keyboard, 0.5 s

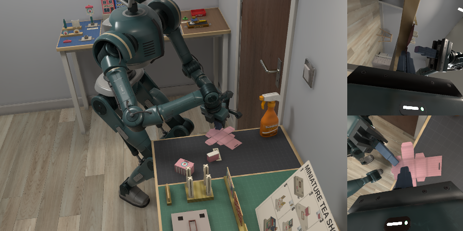R 125 1016 1280, 19 96 22, 73 1 -69, 0. L 124 1059 1323, -20 0 -98, 1 -100 0, 0. Base. Camera 1060, -4 59 80, 100 6 0

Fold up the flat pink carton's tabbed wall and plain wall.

L> a12 f1 q14 z2
